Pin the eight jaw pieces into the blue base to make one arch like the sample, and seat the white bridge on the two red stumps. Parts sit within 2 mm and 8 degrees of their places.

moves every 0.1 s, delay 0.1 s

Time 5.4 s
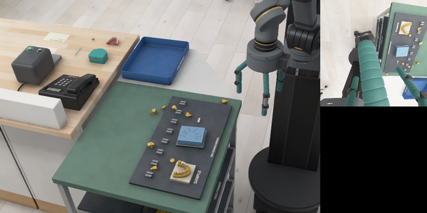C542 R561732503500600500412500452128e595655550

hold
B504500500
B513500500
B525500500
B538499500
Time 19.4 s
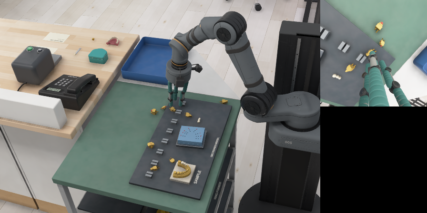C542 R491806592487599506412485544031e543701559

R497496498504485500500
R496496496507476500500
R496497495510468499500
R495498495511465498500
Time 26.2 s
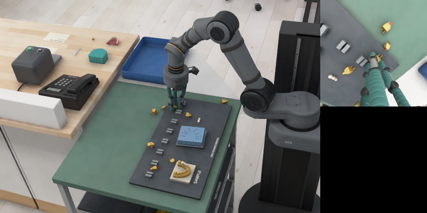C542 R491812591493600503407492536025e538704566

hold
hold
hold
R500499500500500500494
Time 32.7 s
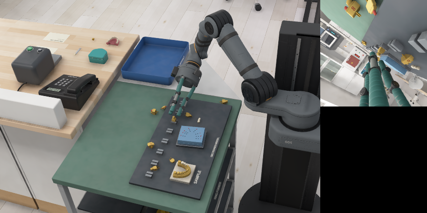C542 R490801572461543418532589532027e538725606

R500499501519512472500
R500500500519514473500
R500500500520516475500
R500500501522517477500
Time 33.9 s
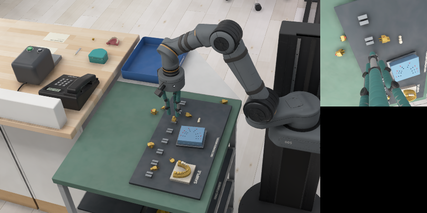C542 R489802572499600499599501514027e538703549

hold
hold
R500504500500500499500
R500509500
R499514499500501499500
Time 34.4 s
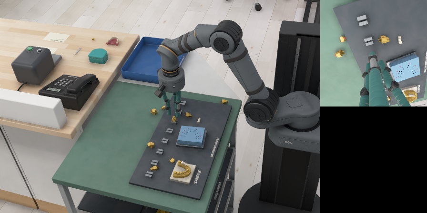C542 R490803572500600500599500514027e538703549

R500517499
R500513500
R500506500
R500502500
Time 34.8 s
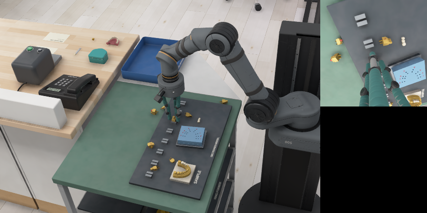C542 R489809572501600500599499513027e535705550

hold
R500500500
R500500500500500500491
hold
hold
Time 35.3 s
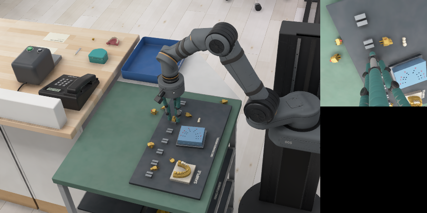C542 R489810572501600500599499513027e535706550

hold
hold
hold
R500492500500500500493
R501482499
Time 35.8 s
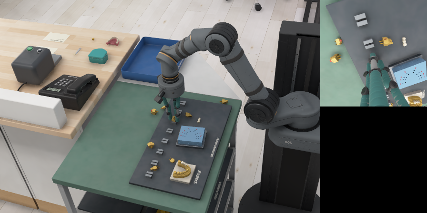C542 R489810572501600500599499513020e535706550

R504473495500499500493
R508469488500497500500
R518479474500494500500
R527492461500492500500
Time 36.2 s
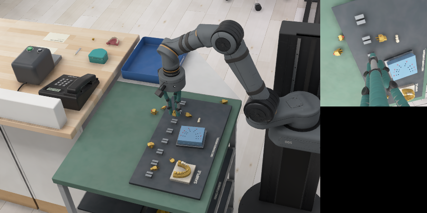C542 R491799569500600500599500515020e541702547

R530499456501491499500
R531501455500490499500
R530503457500490499500
R528505461500492499500
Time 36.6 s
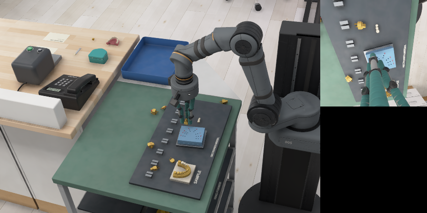C542 R503797551499600501596501528020e554697534

R518508475500495499500
R506509491499498499500
R500506500
hold
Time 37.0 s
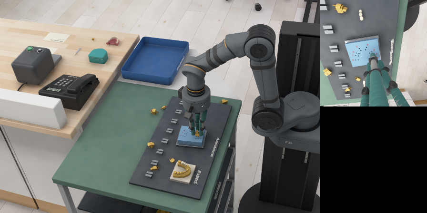C542 R511800539500600501593500536020e560696527

hold
hold
hold
hold
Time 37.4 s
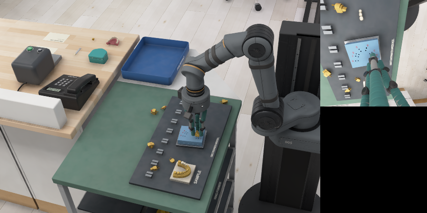C542 R511800540500600500593500536020e560696527

hold
hold
R500501499
R500501499501500500500
R500501499
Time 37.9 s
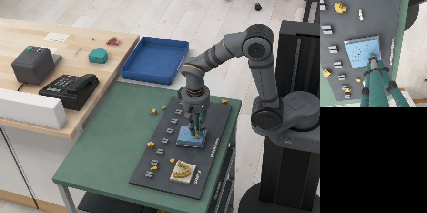C542 R511801540500600500593500536019e560696527

R500502500
R500503501
R500503501
R500503500
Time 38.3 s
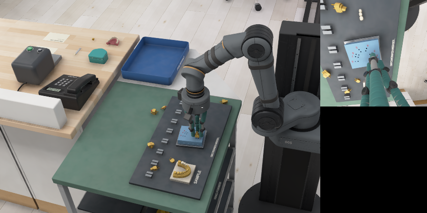C542 R511802540500600501593500536020e559696527

R500503500
R500504500
R500505500
R500505500
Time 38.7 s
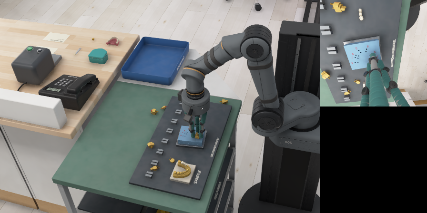C542 R511803540500600501593500536020e559696527

R500503500
hold
R500500500
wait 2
R500500500500500500510
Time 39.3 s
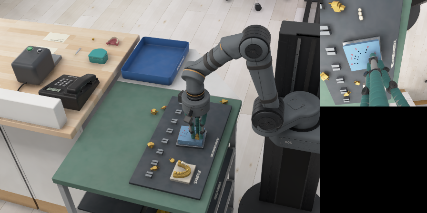C542 R511804540500600501593500536020e558696527

R500500500500500500506
hold
hold
R500496500
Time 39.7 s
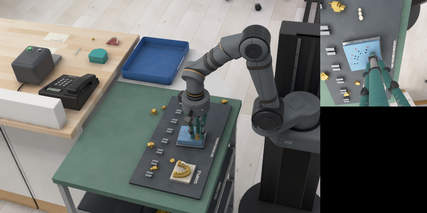C542 R511804540500600501593500536026e558696527

R500487500
R497478497500502500500
R490473491500505500500
R479481482500509500500
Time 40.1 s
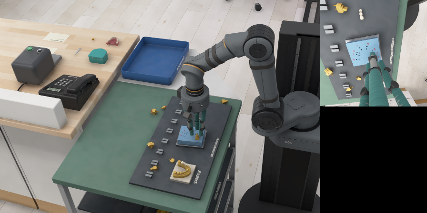C542 R510797539500600501594500534026e561696527

R468498473499513500500
R461511468499516500523
R458514466500517500500
R459513465500518501500
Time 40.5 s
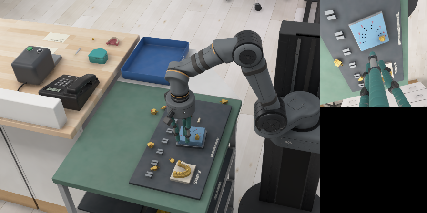C542 R495797527500600501599499514030e551698524

R460513465499518501500
R460514465499517501500
R459514466499517502500
R467513473499514502500
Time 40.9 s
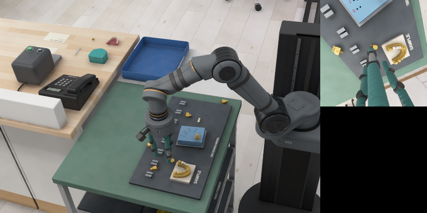C542 R477803513501600501599499487049e534708517

R482513485499508502500
R492510495
hold
R499501499
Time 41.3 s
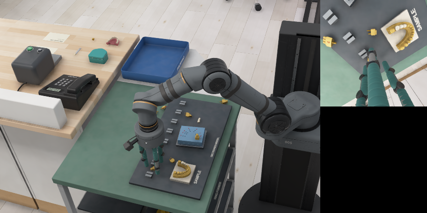C542 R470807507500600500597500477049e526715514

R500500499500500500500
R500500500
hold
R500502500
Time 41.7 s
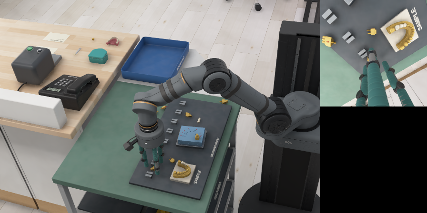C542 R470807507500600500597500477049e525715514

R500505500
R500508500
R500512500
R500512499
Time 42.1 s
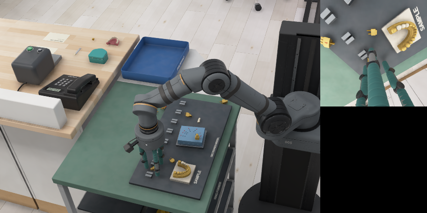C542 R470810507500600500597500477049e525715513

R500507499
R500503500500500500494
hold
hold
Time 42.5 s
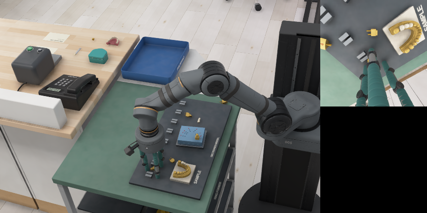C542 R470813507500600500597500477044e524717513

hold
R500499500500500500495
hold
R500500500
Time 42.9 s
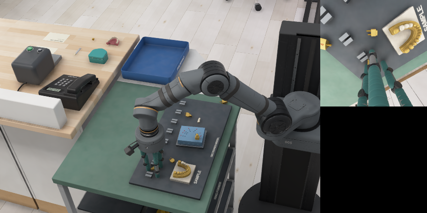C542 R470813507500600500597500477039e524717513

R500500500500500500497
hold
R500500500500500500496
R500497500500500500505
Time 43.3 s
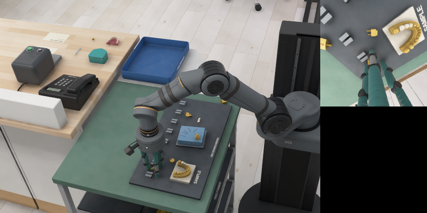C542 R470813507500600500597500477038e524717513

R500490500
R500484499500505500500
R502480497500514499500
R503487495501524500500
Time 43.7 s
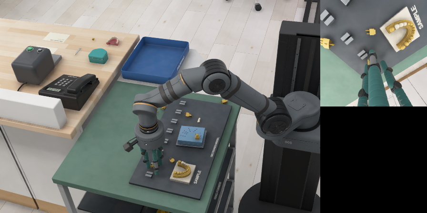C542 R470808506500600500596500471037e525715513

R503502492501534500500
R503513491500538500500
R503517492500538500500
R503514494500529500500
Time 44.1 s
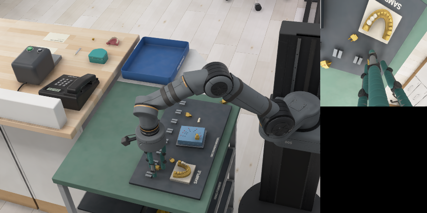C542 R471809503501600500569500427037e526716510

R502509497500515500500
R501505499
hold
hold
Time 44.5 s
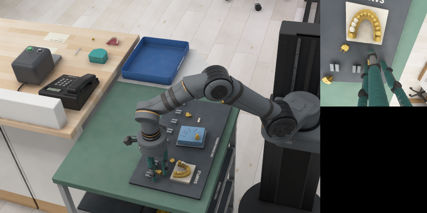C542 R472813502501600500552499415037e526718509

hold
R500500500500500500510
R500500500500501500508
hold
hold
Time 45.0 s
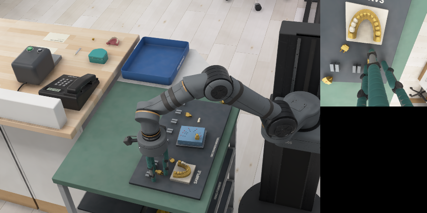C542 R472813502501600500552499414046e526718509

R500496500500499500500
R500488501500497500500
R498484504499486499500
R497484508497469497500
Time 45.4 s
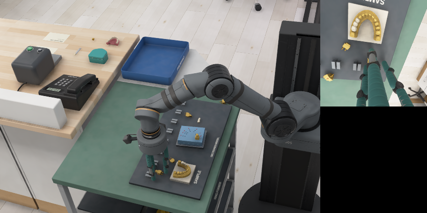C542 R472809502501600500556499417046e527717509

R497491510496465496485
R497500507497474497500
R499504502498485498500
R500503500499494499500
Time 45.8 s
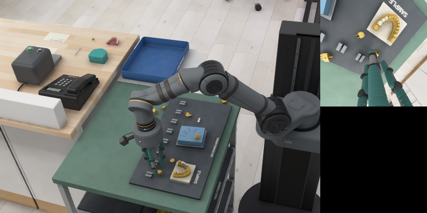C542 R471807505506600497585493448036e523717514

hold
hold
hold
hold
hold
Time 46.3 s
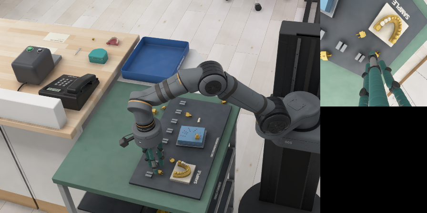C542 R471807505507600496587492451031e522718514

R500503500
R501506500
R501511500
R500513500
R500510499
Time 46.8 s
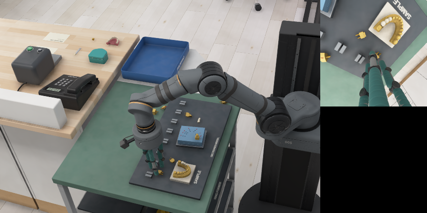C542 R471810505507600496587492451031e522718514

R501504499
R501501500
hold
hold
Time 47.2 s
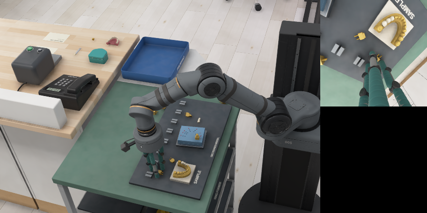C542 R472812505507600496587492451031e522719514

R499500500500500500494
hold
hold
hold
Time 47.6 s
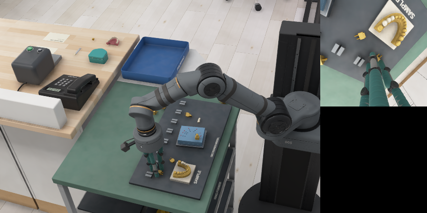C542 R471812505507600496587492451025e522719514

R500500500500500500493
hold
hold
hold
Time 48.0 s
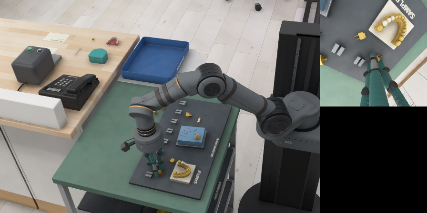C542 R471812505507600496587492451020e522719514

R500500500500500500494
R500495500
R500491500
R500489500
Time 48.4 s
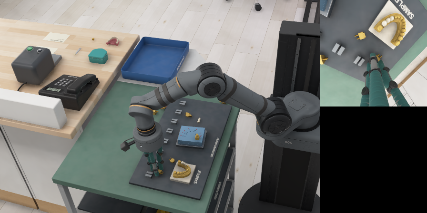C542 R471811505507600496587492451020e522719514

R501489500500500500505
hold
R500498500
hold
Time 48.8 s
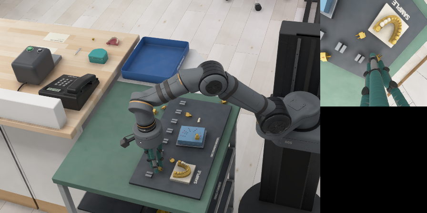C542 R472808505507600496587493451020e523717514

hold
hold
hold
R502497507496495502500
R504494516491489504500
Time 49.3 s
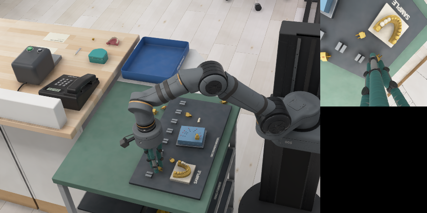C542 R472807505506600496587492452020e523717514

R508493529484481508500
R510495538480475513500
R510495541479473516500e515482554
R510496540480473517500e508488556
